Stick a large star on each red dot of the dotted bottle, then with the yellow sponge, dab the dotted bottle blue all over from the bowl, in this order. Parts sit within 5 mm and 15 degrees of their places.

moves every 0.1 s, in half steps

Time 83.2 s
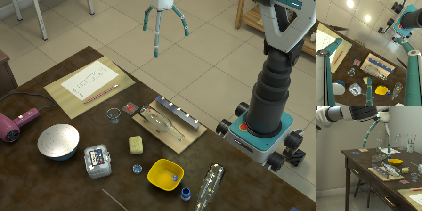C548 R500712527500600500572500431175t500404700i583548700m417548700e497653614

R503498501
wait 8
R503496496
R503498487t500506500i495497500m505497500
R504498476t500512500i490494500m510494500
R502498463t500512500i490494500m510494500
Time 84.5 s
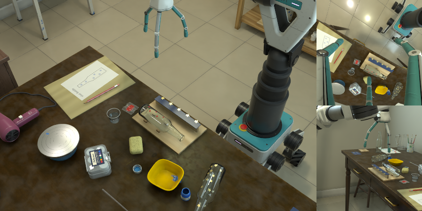C548 R500712525500600500572500431166t500411700i578545700m423545700e496651612

R501496457t500511500i491495500m509495500
R502496468t500511500i490495500m510495500
R503498483t500511500i490495500m510495500
Rt500511500i491495500m509495500
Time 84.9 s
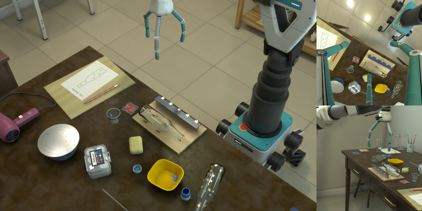C548 R500712519500600501572500431136t500426700i564538700m436538700e495648607

Rt500511500i491494500m509494500
Rt500511500i491494500m509494500
Rt500511500i490494500m510494500
Rt500511500i490495500m510494500
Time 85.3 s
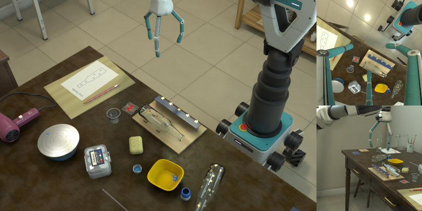C548 R500712519500600500572500431108t500440700i553530700m447530700e495648607

R506496499t500511500i490494500m510494500
R506494499t500511500i490494500m510494500
Rt500512495i490494499m510494498
Rt500512485i490494489m510494489
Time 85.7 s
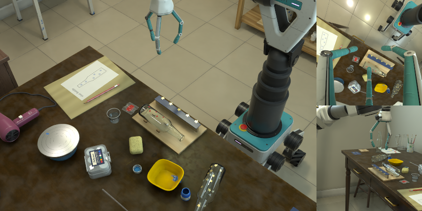C548 R500712519500600500572500431079t500455699i540523700m460523699e495648607

Rt500512475i490494479m510494479
Rt500512474i490494471m511494471
Rt500511483i491495479m509495479
Rt500510493i491495489m508495489
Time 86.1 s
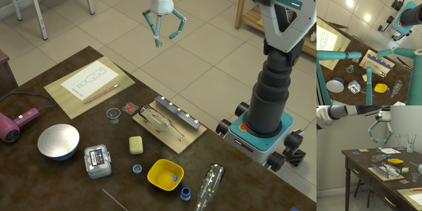C548 R500712519500600500572500431044t500472669i525514670m475514670e495648607

R502500499i492495498m508496498
R501504497501498502500t500505500i495497500m505498500
R501512493499496503500t500500501i499500500m501500500
R498520487500492504500t500505498i495497497m504497497e493514495
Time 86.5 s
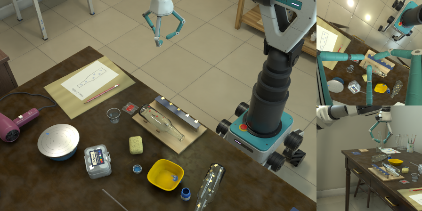C548 R500713519500600500573500431029t500479668i518510668m482511668e494648607

R496530484500490504500t500502500i498499500m502499500e489522487
R493538481499486507500t500504498i495497498m505497498e488526486
R493546477499484507500t500499501i501501501m499500501e487528487
R493550472498482510500e485532483
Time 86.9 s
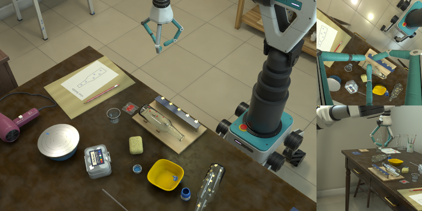C548 R498719516496600500578503437021t500483666i514508666m486508666e492651603

R496556469498480510500e482540478
R496562466497480508500m499501501e482546478
R496566466497478508500
R499568467495478507500
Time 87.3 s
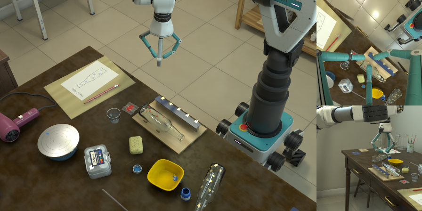C548 R496730510492600499585506447025t500481667i516509667m483509667e489657598

R504568467493476508500
R505568466493478508500e487574488
R508568467493478508500e488584486
R509568469494480505500e490584494
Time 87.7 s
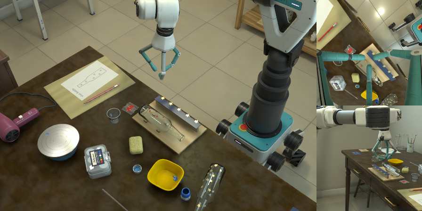C548 R496742503488599494591509459025t500481667i516510667m483510667e487665594

R509564473494482505500e496566496
R511554477494484505500e498554501
R512548479493486504500e501546502
R512540483493488504500e503540505
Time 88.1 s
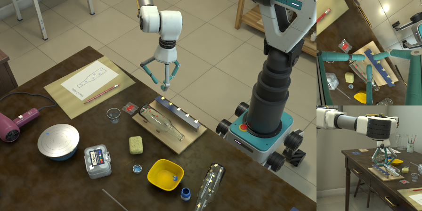C548 R497753499486598489594510468025t500481667i516510667m483510667e486676592

R509532487495490503500e503534505
R508524489496492502500e503526505
R507516492496494502500e503518505
R504508496
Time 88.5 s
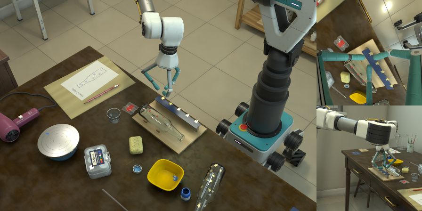C548 R498758496486598486596510473025t500481667i516510667m483510667e486681592

hold
hold
hold
R504506500
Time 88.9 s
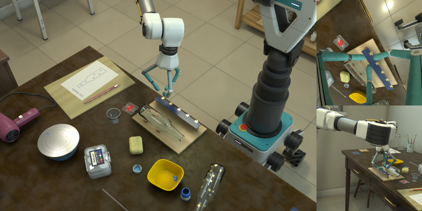C548 R498759496485598485596510474025t500481667i516510667m483510667e486681592

R504516500
R504532500503500501500
R503540501
R503540501
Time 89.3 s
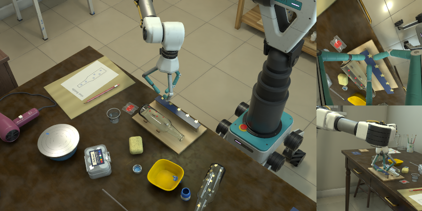C548 R499764496485598486596511474025t500481667i516510667m483510667e486683591

R504530503
R503518501
R504510500
hold
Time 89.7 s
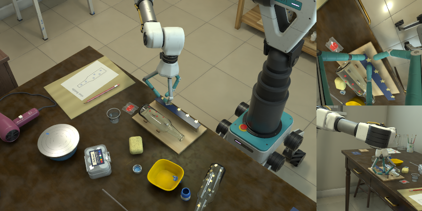C548 R499768496485598486596511474025t500481667i516510667m483510667e486684591

hold
Rt500502500i498499500m502499500
Rt500504500i496498500m504498500
hold
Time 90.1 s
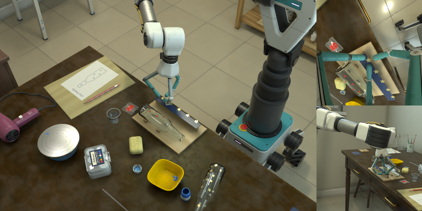C548 R499768496485598486596511473021t500483667i514509667m485509667e486685591

Rt500504500i496497500m504498500
R503500501t500504501i496497500m504498500
Rt500504501i496497500m504498500
Rt500504501i496498500m504498500
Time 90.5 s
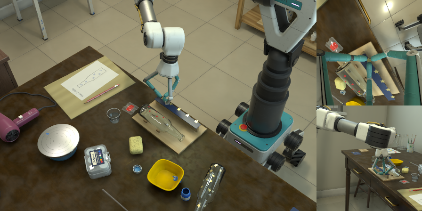C548 R499768496485598486596511474011t500488667i510505667m490506667e486684591

Rt500504500i500501500m504498500
Rt500504501i501501500m499500500
Rt500504501m499500500
Rt500499501i500499500m501500500
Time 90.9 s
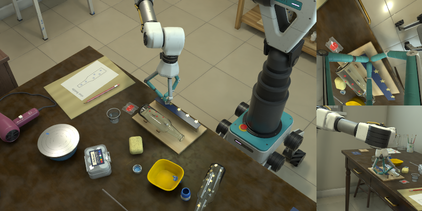C548 R499768496485598486596511474007t500493667i510506667m490505667e486684591

Rt500501499i496498498m504498498
Rt500502498i494497497m507496497
Rm506497497
hold
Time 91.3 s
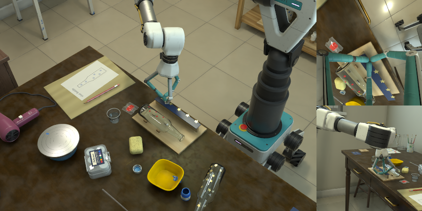C548 R499768496485598486596511474002t500493666i508505666m495503666e486685591

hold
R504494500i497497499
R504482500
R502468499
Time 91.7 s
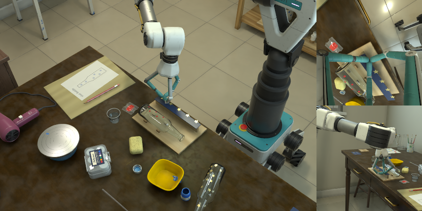C548 R499768497485598486596511474001t500493666i507505666m495503665e486684591

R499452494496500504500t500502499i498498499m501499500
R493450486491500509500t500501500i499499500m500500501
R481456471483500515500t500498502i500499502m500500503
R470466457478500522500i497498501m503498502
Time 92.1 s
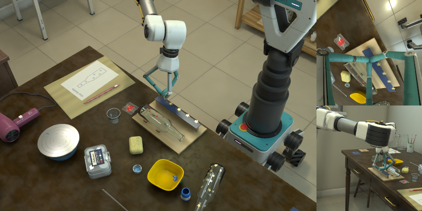C548 R497760494481596481595514473001t500493667i506504667m495503666e486682592

R462474447473500527500m503498501
R458480443470500530500t500501499i499499499m501500499e501498502
R458486443473500527500t500504498i497498497m503499497
R460490446478500522500t500505497i495498496m505498496
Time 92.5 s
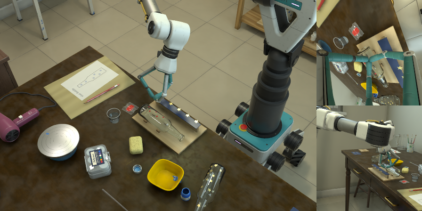C548 R488756483466588466592525470001t500492667i506503668m495502667e486682592

R465494457487500513500
R476498470
R487498484i495497497
R496498493498500501500
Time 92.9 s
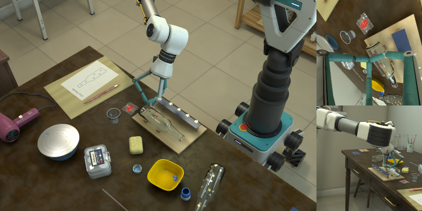C548 R483755477461584462591528468000t500492667i506503668m496502667e485683589

R501498497498500501500
hold
hold
R511510513
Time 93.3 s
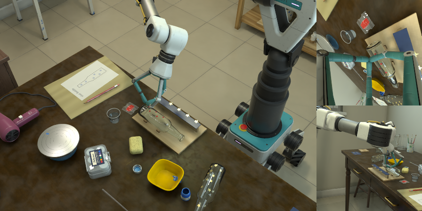C548 R482755477461583461591528468000t500492667i506503668m496502667e485683589

R517520521502500499500
R514526520
R506522508
R502518499502500499500
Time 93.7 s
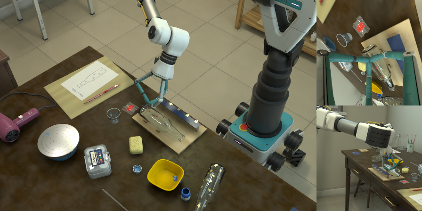C548 R484760479461584462591528468000t500493666i506503667m496502667e486684591

R500514496
R498508496509500491500
R498504496516500483500
R498500496522500478500e493490472
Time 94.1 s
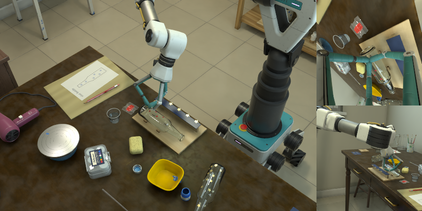C548 R484762479465587466592525470000t500493666i506503667m496502666e486685589

R501500497522500478500
R501500497517500485500
hold
hold
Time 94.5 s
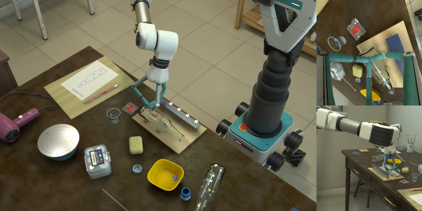C548 R484762480474593475594518472000t500494666i506503667m496502666e484684584

hold
R503498501m504498498
Rt500499500i499500498m500500499
R503496501t500492501i506504499m493504500
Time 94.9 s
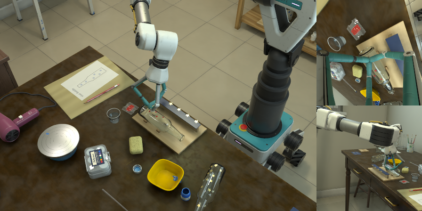C548 R484762480474593475594518472000t500493666i506503667m496502666e484684584

R503494501t500488502i510506500m488507501
R505488502t500488502i511506501
R510482506i507504501m494504501
R521480510503500496500
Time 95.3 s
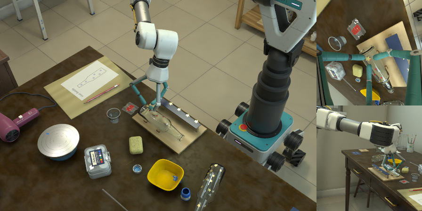C548 R485761480474593475594518472025t500480668i516510667m484509667e484683584

R536484513507500492500t500501500
R563490522512500487500t500501500
R586500529517500485500
R590516533515500486500
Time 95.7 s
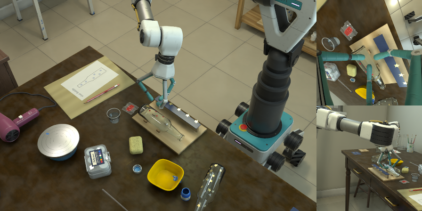C548 R494759484480596481595514473025t500481668i517510667m484509667e484683583

R580532530511500490500e500514491
R558542522506500495500e501514497
R538538514e501510497
R521528507e501510502
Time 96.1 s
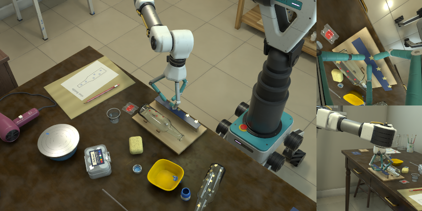C548 R506766488485598485596511473025t500481668i517510667m484509667e484685581

R511516504
R505508502
hold
hold
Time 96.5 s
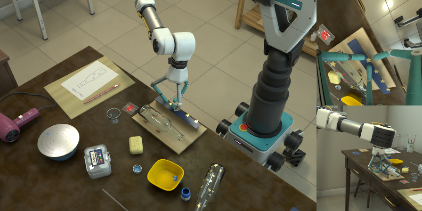C548 R506768489485598485596511473025t500481667i517510667m484509667e484686580

Rt500505500i496497500m504497500
hold
Ri496497500m504498500
Rt500504501i496498500m504498500
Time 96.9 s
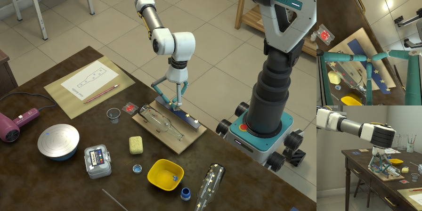C548 R506768489485598486596511473016t500485667i513507667m488507667e484686580

Rt500504501i496498500m504498500
Rt500504501i496498500m504498500
Rt500504500i496498500m504498500
Rt500504501i500501500m500501500
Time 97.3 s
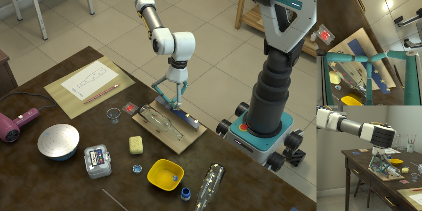C548 R506768489485598485596511473008t500490667i509505667m491505668e484686580

Rt500504501i500501500
Rt500499501i499500500m501500500
Rt500501499i496497498m505497497
Rt500502498i494496497m507496496
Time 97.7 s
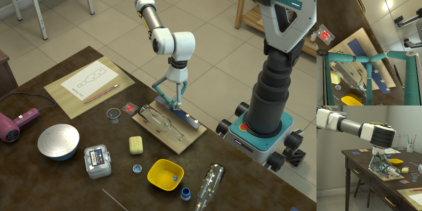C548 R507768489485598485596511473006t500492667i509505667m491505668e484686580

Rm506497497
R503498501i495497498
R503490501
R503478501
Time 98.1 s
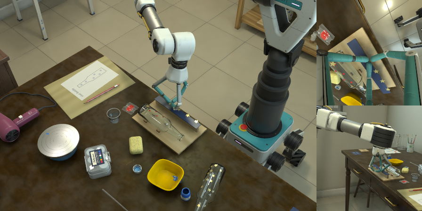C548 R507768489485598486596511473006t500491667i509505667m491505668e484686580

R499464498498500501500
R494450492496500504500t500502500i496498498m503498499
R484452481489500510500
R471458470482500518500t500500502i499500501m500500502
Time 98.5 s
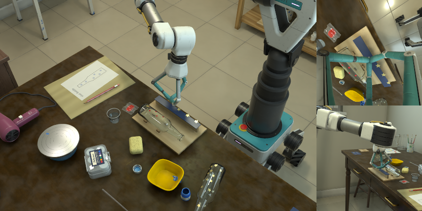C548 R505761487483597483596512473000t500494666i505503666m495503666e484684581

R462470459476500523500t500503502i497498502m503498502
R454476452471500528500t500499501i500500501m500500501
R465484462478500522500t500503498i496498497m504498497
R482490478t500504498i495497497m504498497
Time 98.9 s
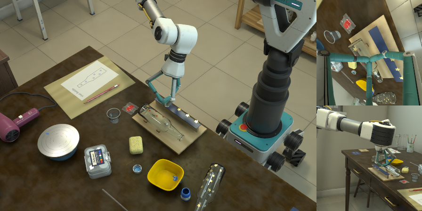C548 R497756479469590470593522471000t500494668i506503668m495503668e484683582

hold
Rt500503499
R503498501
R501498497498500501500
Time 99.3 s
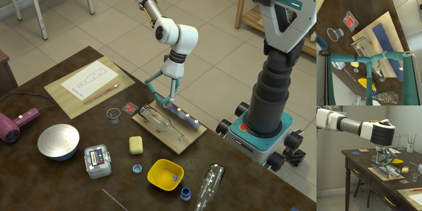C548 R496756478467589468593523470000t500495668i505503668m495503668e484683582

R488496486496500504500
R477496471491500509500
R470498462488500513500
R471500463487500513500
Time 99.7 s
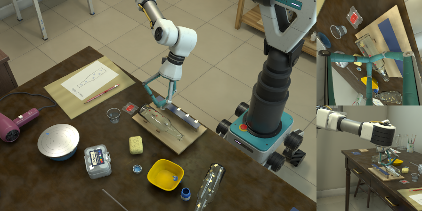C548 R492756474464586464592526469000t500495668i505503668m495503668e484684581

R482506478
R495512494
R507516505
R514518511i497498497
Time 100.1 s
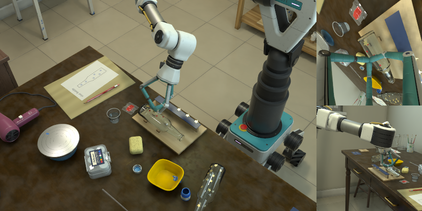C548 R489757471461583461591528468000t500495668i505503668m495503668e484686581

R516518514t500502498
R513518512i497498498
R508516507
R503514501502500499500
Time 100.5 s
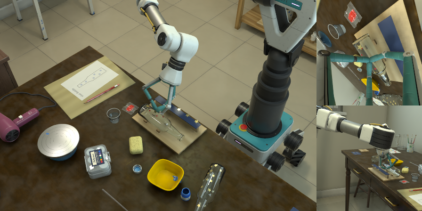C548 R491761473461583461591528468000t500495667i505503668m495503667e485687582

R501508497508500494500i496498498
R501502497513500487500e497490486
R501500497520500481500t500504498i495497497m505497497
R501500497520500481500i494496496m506496497
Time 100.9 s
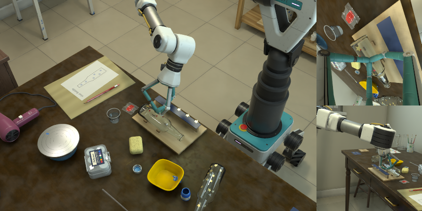C548 R491762473466588466592524470000t500495666i505503668m495503667e484686579

R501500497513500487500
Rt500504499
Ri494497497
hold
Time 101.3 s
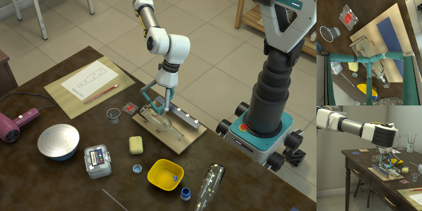C548 R492762473471591472594520471000t500495666i505503668m495503667e484686577

hold
R502500499m505497498
R502498499t500499500i499499498m501500499
R502496499t500491501i507504500m493504500
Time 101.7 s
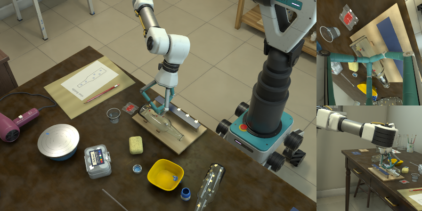C548 R492762473471592472594520471000t500495667i505503668m495503667e484686578

R503494501t500486501i511506500m489506500
R505488502t500487501i510506500m489506501
R510482506502500499500t500491501
R521478507504500496500t500498500
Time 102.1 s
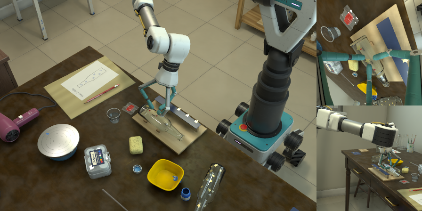C548 R492761474472592472594520471025t500480668i516509667m484509668e484685578

R537482511509500491500
R564490517517500485500t500502500
R585500522521500480500t500501500
R590516524520500481500
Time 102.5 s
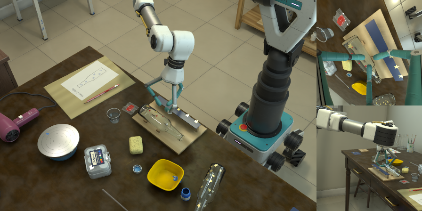C548 R502760477479596479595515472025t500481668i516509667m483510668e483685574

R581532524513500487500e503516474
R559540520507500492500e503516487
R539538512
R521528505
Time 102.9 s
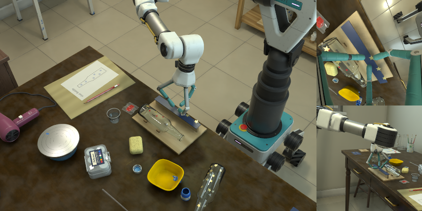C548 R513766480485598485596511473025t500481668i516509667m483510668e484688570

R511518504502500499500
hold
hold
Rt500503500i498499500m503499500
